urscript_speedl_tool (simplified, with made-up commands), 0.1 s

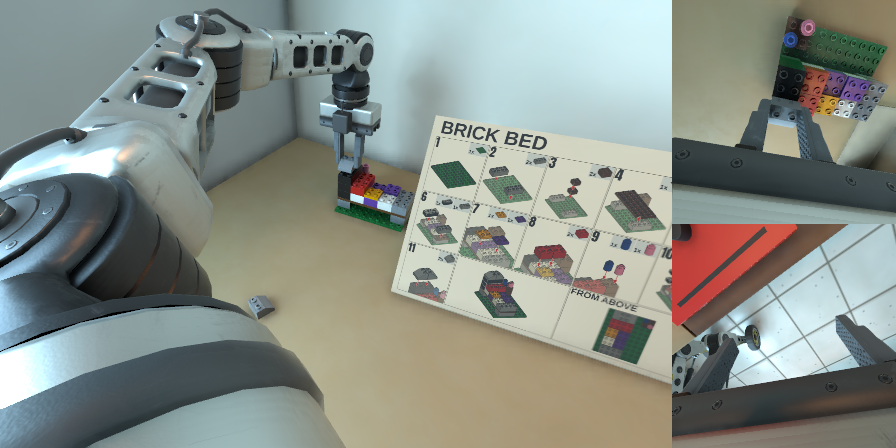R 583 286 -320, 0 100 0, 58 0 -81, 110. L 27 349 622, 0 100 0, 89 0 -45, 30. Base. Head 54 40. Camera 470, 0 65 76, 100 0 0

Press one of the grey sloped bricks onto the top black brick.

right: speedl(in_tool([0.000, 0.000, 0.000, 0.00, 0.00, 0.00]), a=5)
right: rq_move(0)
left: speedl(in_tool([-0.001, -0.003, 0.030, 0.00, 0.00, 0.00]), a=5)
left: rq_move(208)
set_base([0.000, 0.000, 0.00])
set_head([0.00, 0.00])
